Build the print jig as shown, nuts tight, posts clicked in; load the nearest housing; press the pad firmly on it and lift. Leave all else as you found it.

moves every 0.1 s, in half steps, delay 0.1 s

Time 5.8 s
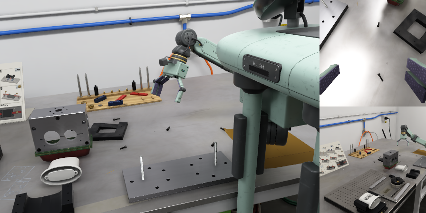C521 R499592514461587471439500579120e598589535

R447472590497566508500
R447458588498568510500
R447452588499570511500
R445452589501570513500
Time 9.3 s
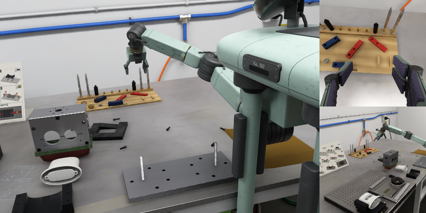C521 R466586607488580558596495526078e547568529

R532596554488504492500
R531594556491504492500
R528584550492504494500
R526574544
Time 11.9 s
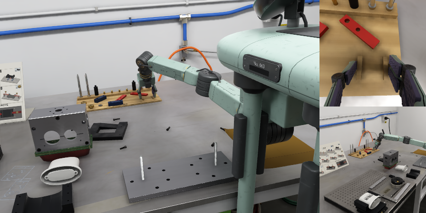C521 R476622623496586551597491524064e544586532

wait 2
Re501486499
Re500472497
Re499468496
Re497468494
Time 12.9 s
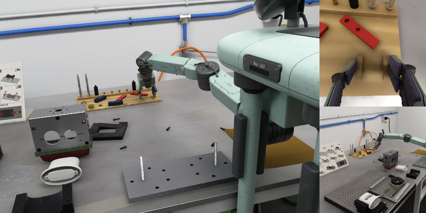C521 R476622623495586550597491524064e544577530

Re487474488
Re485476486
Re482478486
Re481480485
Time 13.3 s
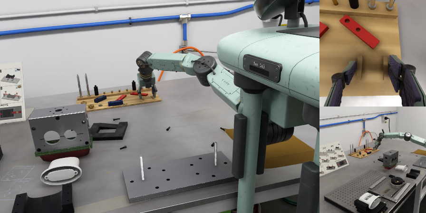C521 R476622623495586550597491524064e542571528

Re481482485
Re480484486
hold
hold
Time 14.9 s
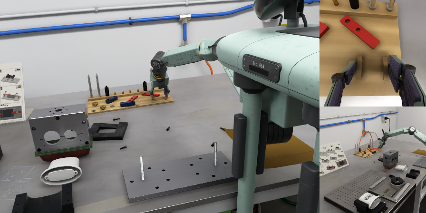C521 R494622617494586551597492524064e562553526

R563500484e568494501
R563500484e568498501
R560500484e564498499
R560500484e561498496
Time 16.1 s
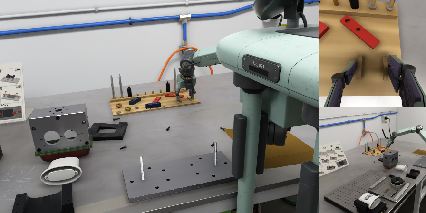C521 R527622605494586551597492525064e601553522

R562500485e562526488
R560500484e559528488
R562500485e557530486
R563500484e558534483
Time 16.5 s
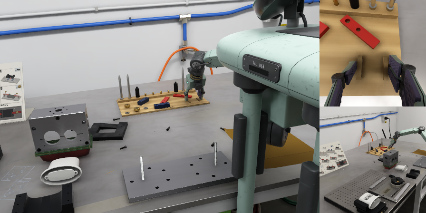C521 R538622602494586551597492525064e613558520

R563500484e558540483
R562500485e556540482
R562500485e552540480
R562500485e549540477
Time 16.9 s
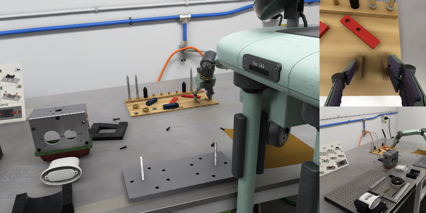C521 R549622598494586551597492525064e625565516

R562500485e545528473
R563500484e543514467
R563500484
R563500484
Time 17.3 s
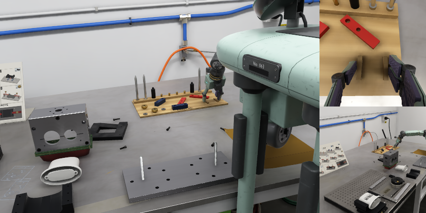C521 R560622594494586551596492525064e635571510

R563500484
R562500482
R560500484
R555500486
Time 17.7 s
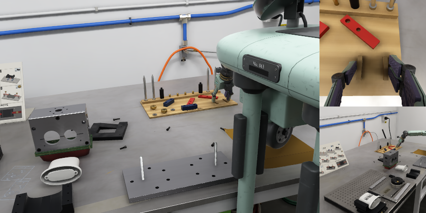C521 R571622591494586551596492525064e643572502

R549500489
R540500491
R532500493
hold
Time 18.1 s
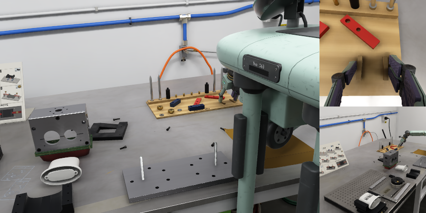C521 R578622588494586551596492525064e648573496

R513500499
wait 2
R510500499499504499512
hold
R510498502500502497500
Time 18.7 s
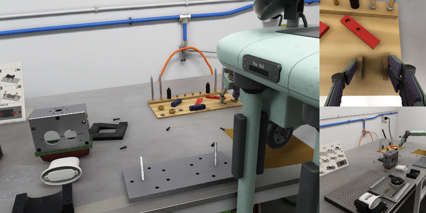C521 R579623588494586550597492525066e648573495

R504498502
hold
hold
R500486500
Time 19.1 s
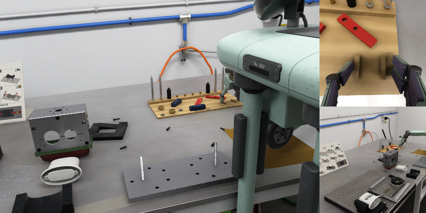C521 R580623588496586550597491524076e648573495

R500466500
R500450500
R501446501
R501458501
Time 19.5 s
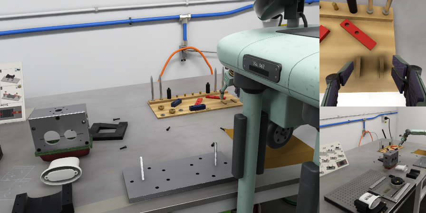C521 R580617588496586550597491524076e648570494

R500478500
hold
hold
R470482529493500501460
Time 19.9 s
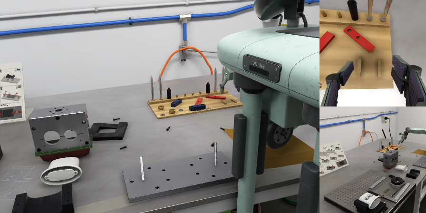C521 R580611588496586550597491524076e647568494

R440464559486502502460
R424454574482502500460e409494602
R424456574482502500460e399508603
R424472574481502503463
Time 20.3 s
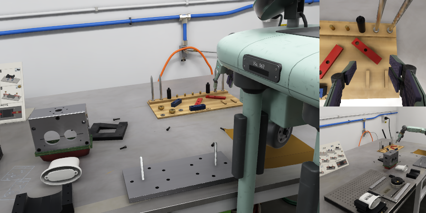C521 R571605598495590543597494524061e635566507

R422490578483502502500
R417500582483500502500
R424512574484500501500
R448540549492502500500
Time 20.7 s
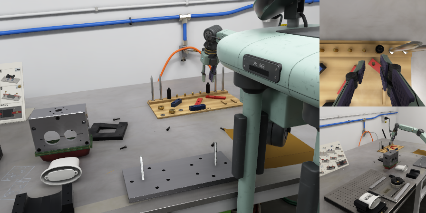C521 R555602614494595529597499523026e610567526

R475566523
R498552507
R501520501501500501500
hold
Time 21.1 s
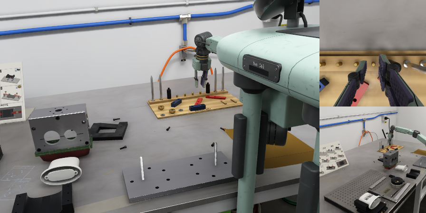C521 R548611620495597525597500523024e600572531

hold
R501516501
R501530501
R501538501
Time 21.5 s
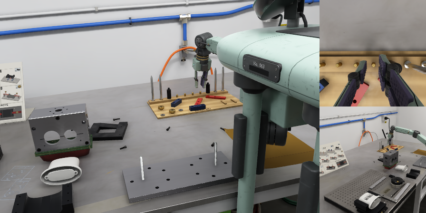C521 R548612620494597525597500523024e600573531

R500534503
R501524501
hold
R500502500
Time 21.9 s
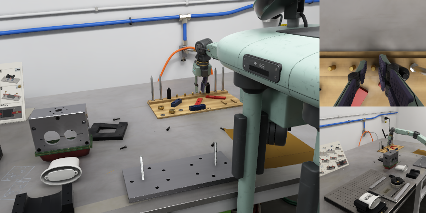C521 R548619621494597525597500523024e602576532

R500500500
R500500500500500500476
hold
hold
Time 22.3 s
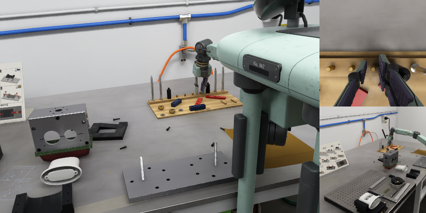C521 R548619621494597525597500523022e602576532

hold
hold
hold
hold
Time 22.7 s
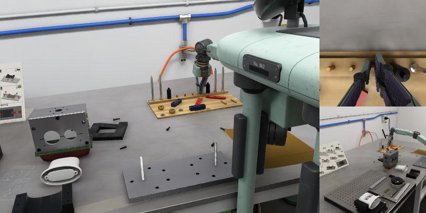C521 R548619621494597525597500523009e602576532

hold
hold
hold
R500478500
R500456497500498500500
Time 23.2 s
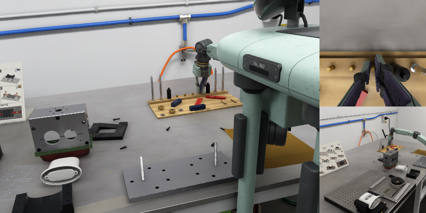C521 R548619621494597525597500523009e602576532

R498446489499484499500
R496452477499466499500
R493464466500448500500
R493476456500436500500
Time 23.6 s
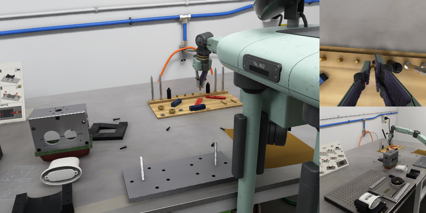C521 R547610618492597524594500534009e602572531

R491480451500430500500
R490480450499428501500
R491480451499430501500
R491480451499428501500
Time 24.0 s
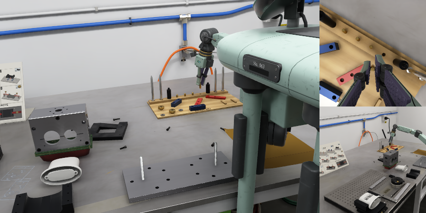C521 R546605609481597518568499574009e609572528

R493480450499426499500
R493480450499428499500
R492480449499428499500
R492482449497430500500
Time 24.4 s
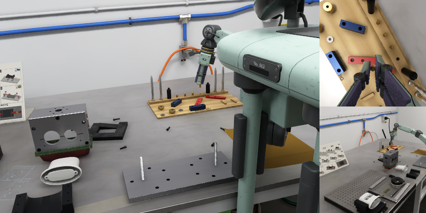C521 R544600598475597506522499598009e611573527

R490480450499428501500
R491482451500430500500e493484498
R493480450499430499500e490482498
R496480450499430499500e489476497
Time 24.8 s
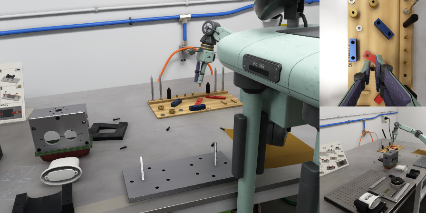C521 R542596588475597493471499596009e610572527

R493484450499428501500e489476497
R493486447500428500500e492480497
R489486424500428500500e505474488
R485488396499428499500e517476483
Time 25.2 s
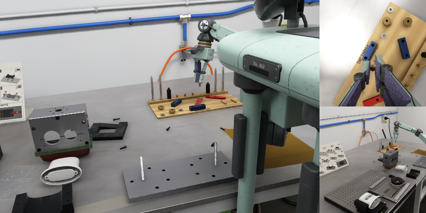C521 R541593577482597482427499569009e609568526

R484494380499430499500
R483498376497430500500e517500492
R483500373497428500500e514484485
R482498371497428500500e506480486
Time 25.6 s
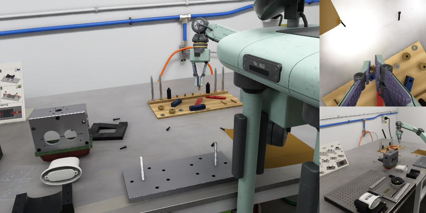C521 R538591554494597476403500524009e613565523

R480498370497430500500e497492497
R480500373497432500500e488502508
R480506373497442500500e482502510
R481510367499454501500e481498509
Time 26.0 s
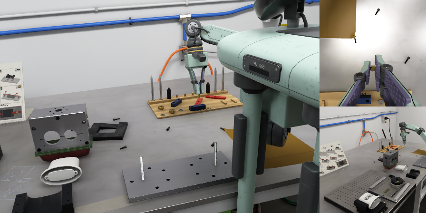C521 R534591527507597476404500473009e613562522

R479518368499474501500e483492505
R479526368e477496507
R479530368497500500500
R478532367
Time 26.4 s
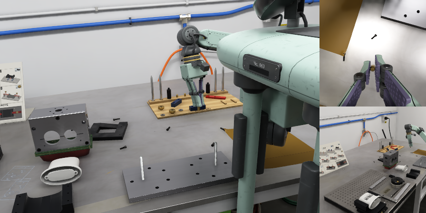C521 R530595500512597479412501452009e609561523

R478532370e445492517
R478532367e419512532
R478532367e394522538
R479532368e368530535
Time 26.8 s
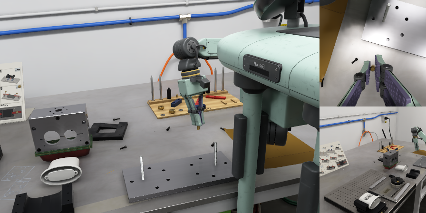C521 R526602472513597479412501452009e596559527

R478532367e344530524
R479532371e338524505
R481538386e350522491
R486542406e375522483
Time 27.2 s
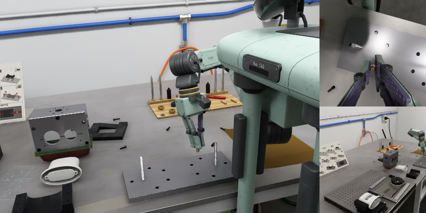C521 R521609446513597479412501452009e566563531

R490526447
R497510479
hold
hold
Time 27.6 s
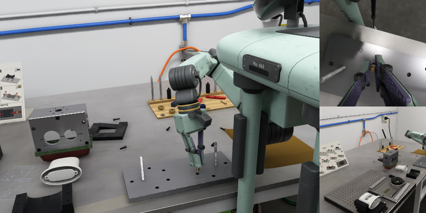C521 R520614433513597478412500452009e549565528

hold
hold
R497500500
R496500498
hold
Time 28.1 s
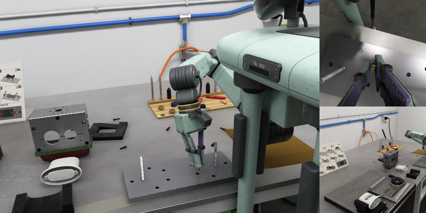C521 R520614433512597477412500453009e550565528

hold
hold
R503506500
R503512500
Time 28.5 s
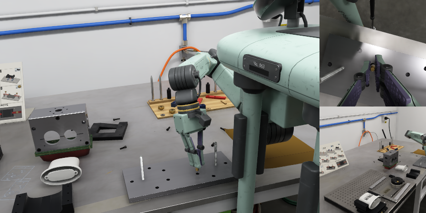C521 R519614433512597477412500453009e549565528

R500514500
R500510500
R499506499
hold
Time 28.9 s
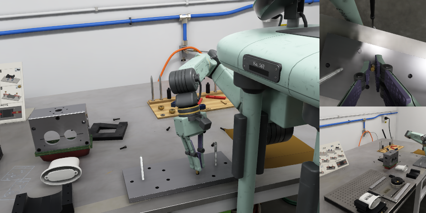C521 R519617433512597477412500453009e549566529

R499502499
R503502497
R504502502
R504502504
